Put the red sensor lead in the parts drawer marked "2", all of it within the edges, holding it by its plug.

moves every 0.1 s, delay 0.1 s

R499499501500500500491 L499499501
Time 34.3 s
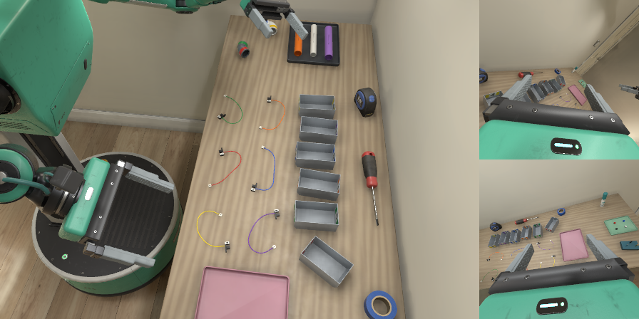C555 R470627316582557492486507401110e350605265 L527632435547517413424457450110e453673543

R505504505499499502500
R515511511498496506487
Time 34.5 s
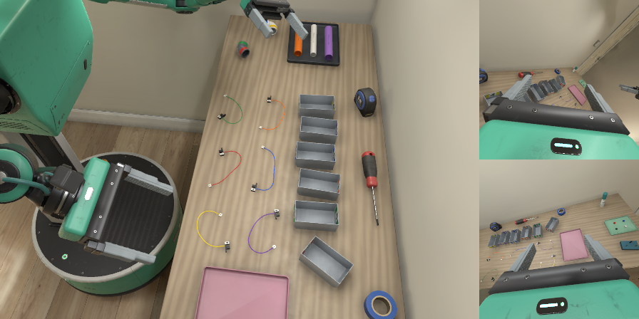C555 R470627317581558493487506401101e353608264 L527632435547517413424457451110e453673543

R521518516498495508500 L500500500
R522520520497495508500e574566496
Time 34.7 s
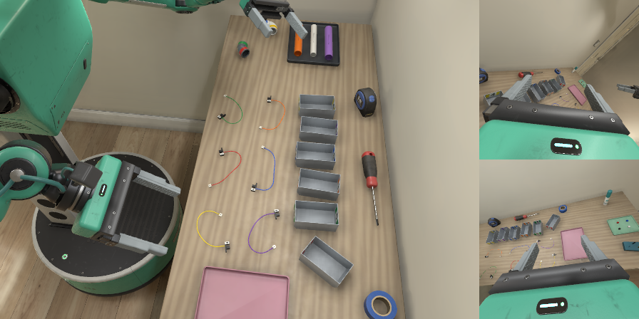C555 R475631320578562495490504401088e367621261 L527632435547518413424457450110e453673543

R521518523497495508500e569550504
R519518528497494509488e564539509
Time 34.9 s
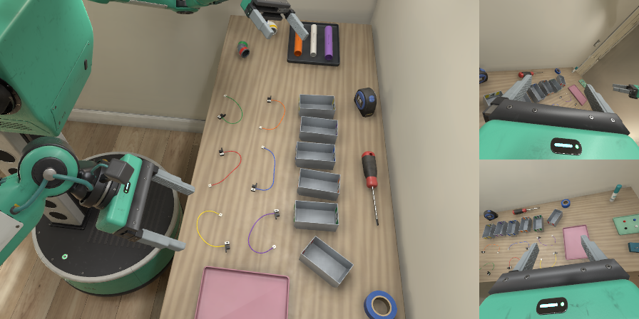C555 R479635323575566496493502400088e374628261 L528632434547518413424457450110e453673543

R515526538497493510500
R511532546496492511488 L499499501
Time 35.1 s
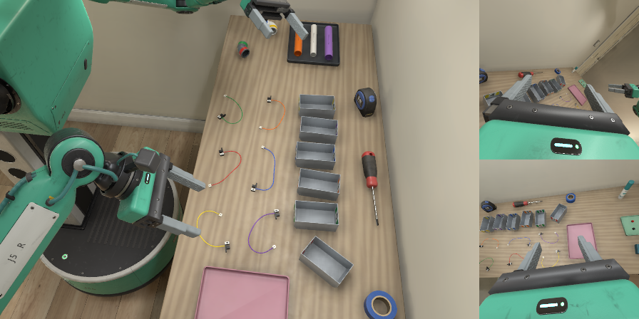C555 R484641332569572499499499400076e395640265 L527632435547517413424457450110e452673543

R505534549496491511500
R499534549497491511488
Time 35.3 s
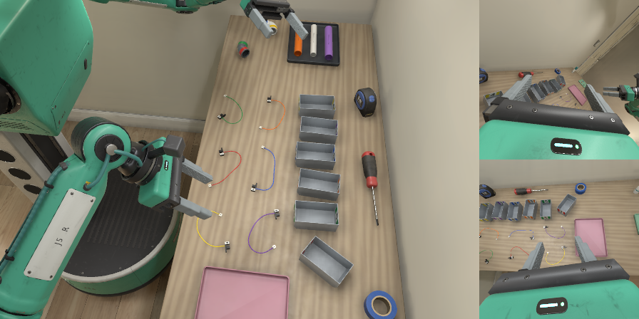C555 R485647340564577500504497400064e402644268 L527632435547517413424457450110e452673543

R493534549498491511500 L498499501
R489535548498491511488 L498499501
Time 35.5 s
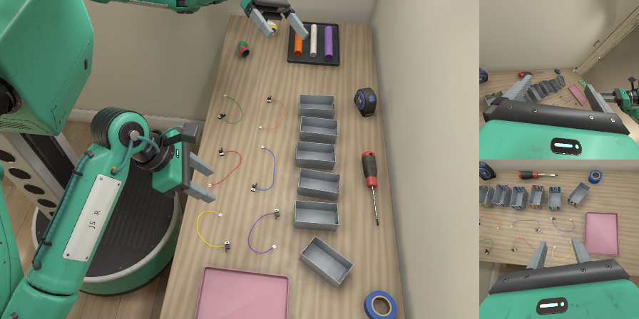C555 R484657353556583504513496401052e417651276 L527632435547517413424457450110e452673543

R485536547499491511500
R484538544499490511500
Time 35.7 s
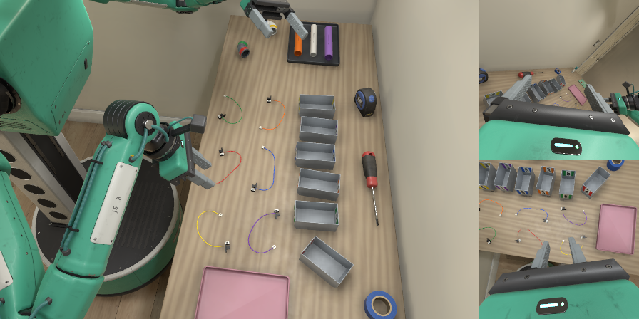C555 R481665363548587506520496402040e424656282 L527632435547517413424457450110e452673543

R486542539499489512500
R491542531499490511500
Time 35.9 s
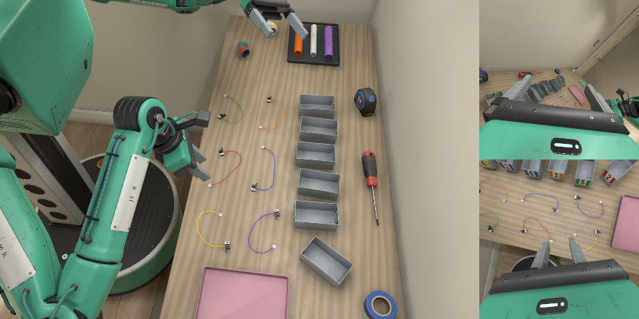C555 R478674372539591509528497404040e429660287 L527632435547517413424457450110e452673543

R495535519500492508500e503519514
R498524508501495505500
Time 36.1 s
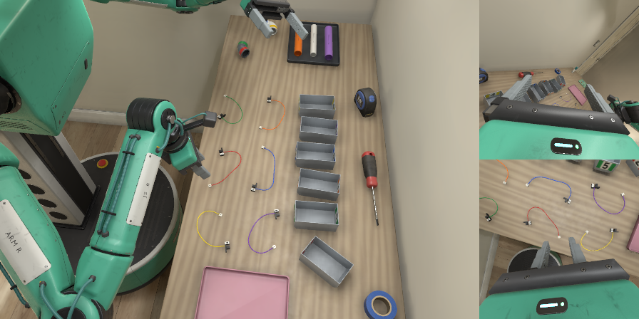C555 R477683377533594511534499406040e430665291 L527632435547517413424457450110e452673543

R499511503501497503500
hold
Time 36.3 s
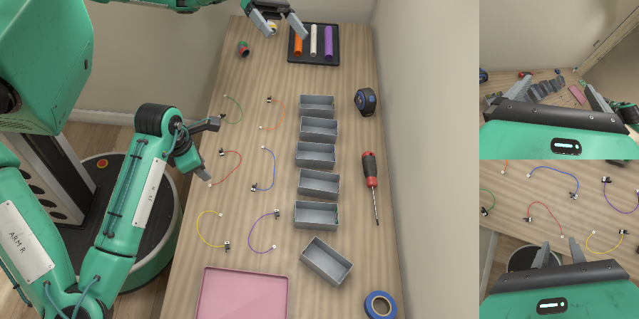C555 R477686377530595512537500407040e429666291 L527632435547517413424457450110e452673543

R499498500
hold
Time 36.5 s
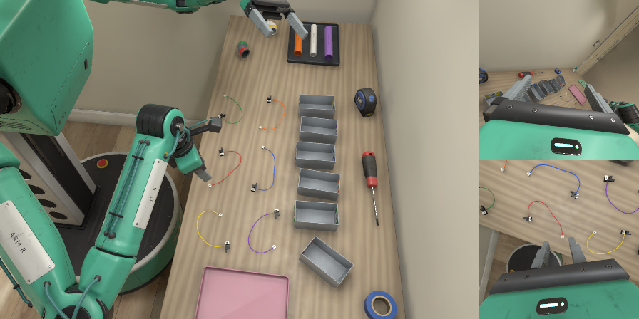C555 R477686377530595512537500407040e429666291 L527632435547517413424457451110e452673543

hold
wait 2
R498498500
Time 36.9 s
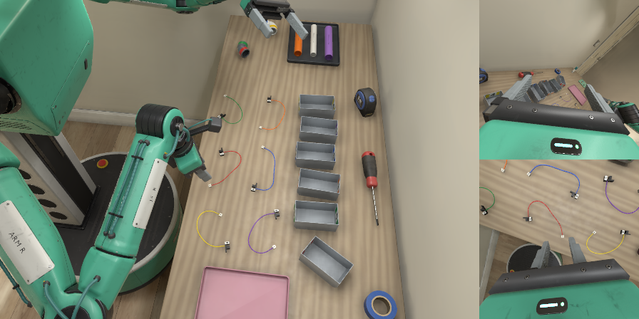C555 R477686377530595512537500407040e429666291 L527632435547517413424457450110e452673543

hold
hold
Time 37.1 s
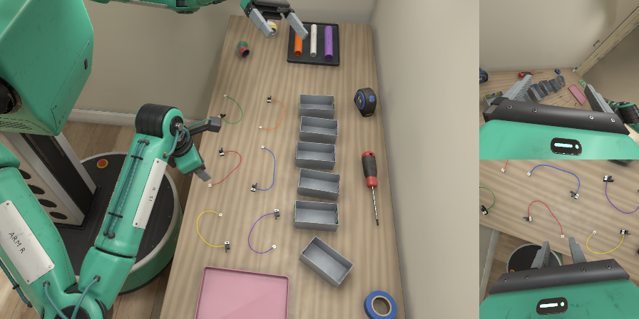C555 R477685377530595512537500407040e429666291 L527632435547517413424457451110e452673543

hold
R503509499500500500478
R506519498
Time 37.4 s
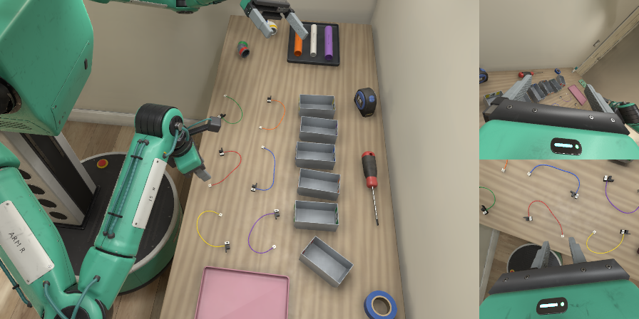C555 R477686377530595512537500407040e428666291 L527632435547517413424457451110e452673543

R506526497
R505527497
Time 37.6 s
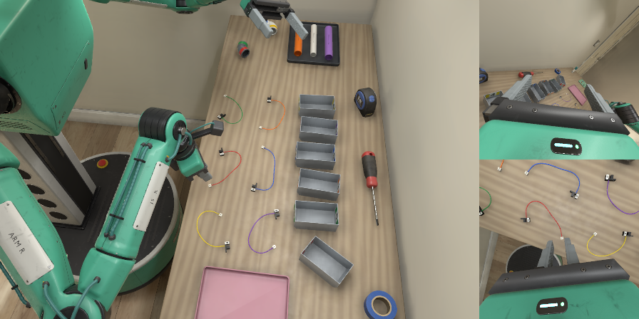C555 R479691377530595512537500407018e426668290 L527632435547517413424457451110e452673543

R503521498500499499500
R500514499
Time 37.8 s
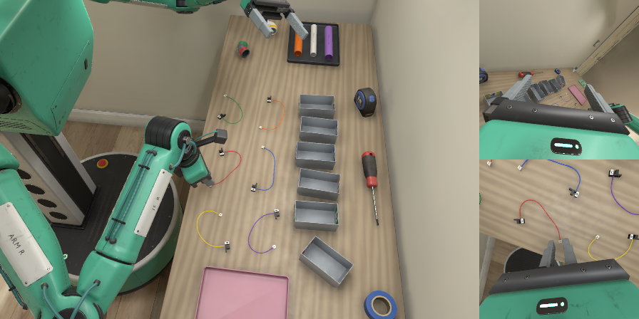C555 R480697376530595512537500407018e424670290 L527632435547517413424457451110e452673543

R499506500
hold
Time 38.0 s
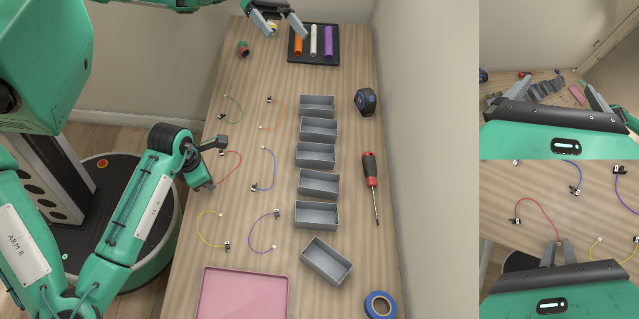C555 R480699376530595512538500407018e424670290 L527632435547517413424457451110e452673543

hold
R499501500
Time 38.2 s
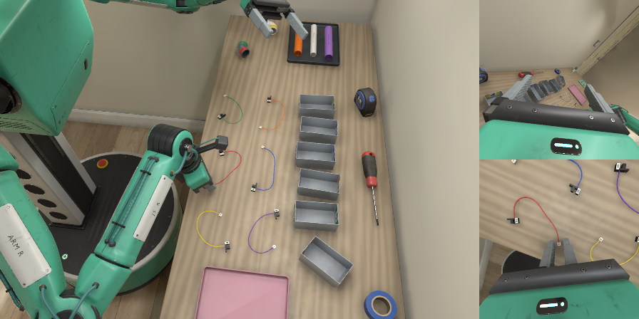C555 R480700376530595512538500407018e424670290 L527632435547517413424457451110e452673543

R499503500
R500504500
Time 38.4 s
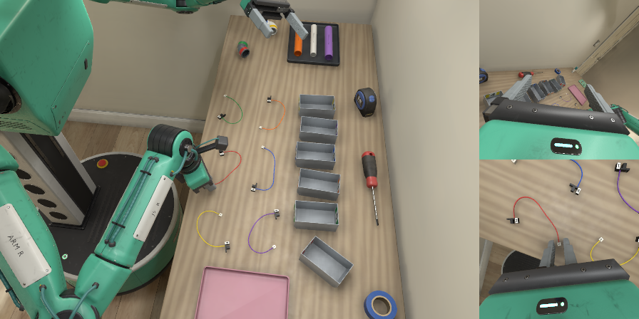C555 R480700376530595512538500407018e423671290 L527632435547517413424457451110e452673543

R500505500
R499505500
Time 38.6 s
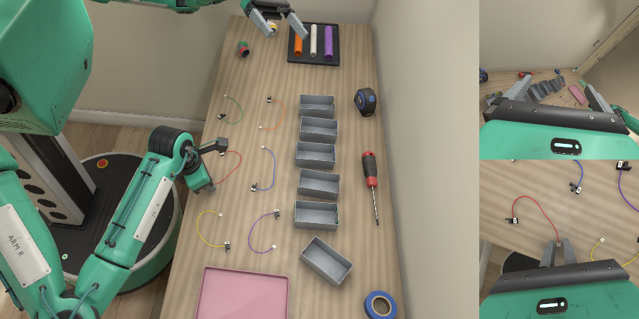C555 R480702376530594512538500407018e423671290 L527632435547517413424457451110e452673543

R499505500
R499499500
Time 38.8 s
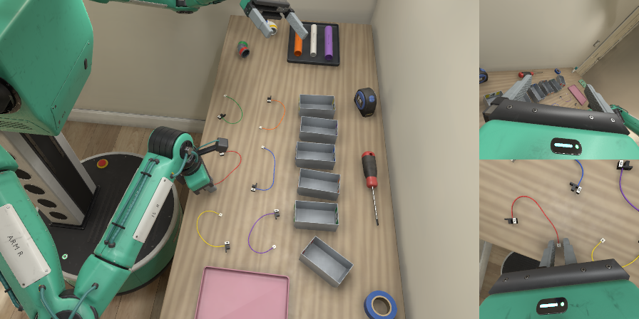C555 R480701376531594513538500407018e423671290 L527632435547517413424457451110e452673543

hold
hold
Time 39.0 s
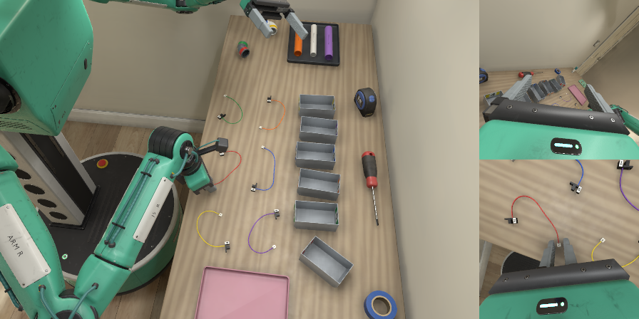C555 R480701376530594513538500407018e423671290 L527632435547517413424457450110e452673543

hold
hold
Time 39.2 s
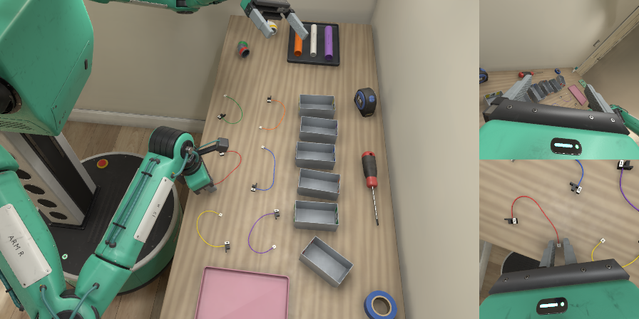C555 R480701376530595512538500407018e423671290 L527632435547517413424457451110e452673543

hold
R499499500500500500482
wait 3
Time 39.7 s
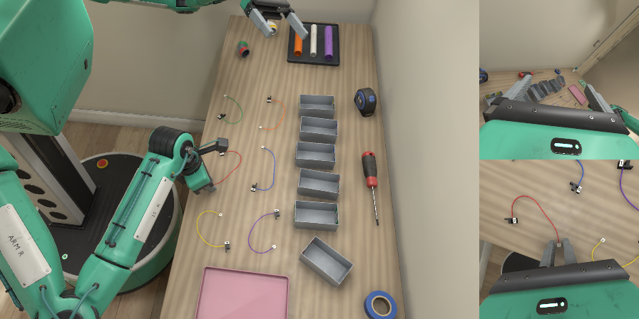C555 R480701376530595512538500407018e423671290 L527632435547517413424457450110e452673543

hold
hold
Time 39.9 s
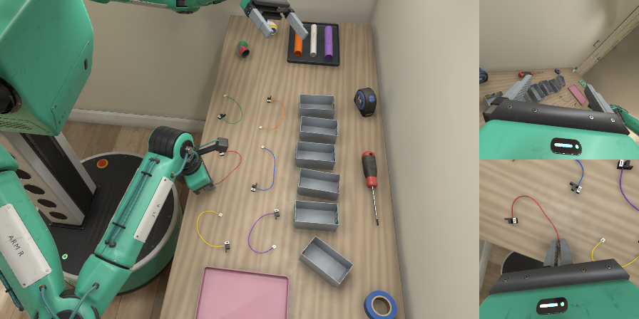C555 R480701376530595512538500407007e423671290 L527632435547517413424457451110e452673543

R499495500
R500488501
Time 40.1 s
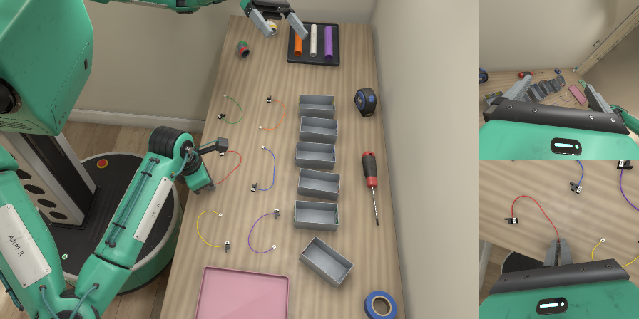C555 R480701376530595512538500407007e423671290 L527632435547517413424457451110e452673543

R501477507
R503465515
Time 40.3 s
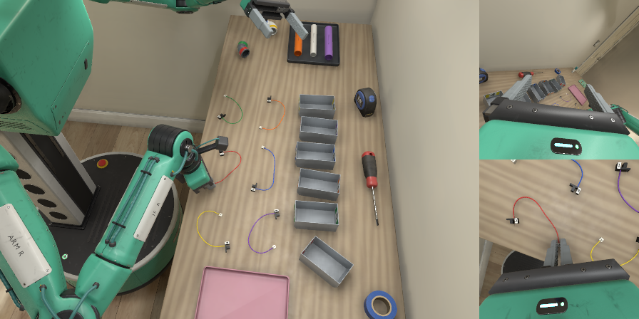C555 R480698377530595512538500407007e426669291 L527632435547517413424457450110e452673543

R506457521
R507455524e539479522
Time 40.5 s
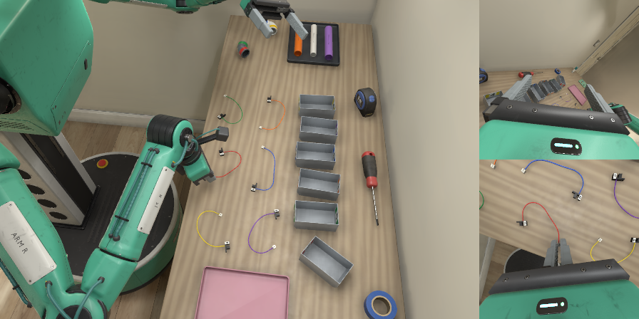C555 R481690381530594513538500407007e433667295 L527632435547517413424457450110e452673543

R507456524e540461516
R507456524499500500500e539452514
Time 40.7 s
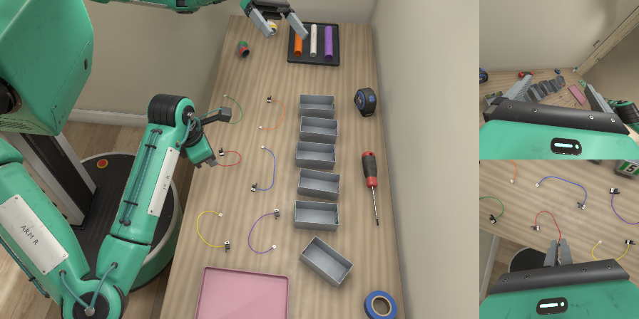C555 R483680386530595512538500407007e442659299 L527632435547517413424457450110e452673543

R506454523e534448513
R505453522e528443511
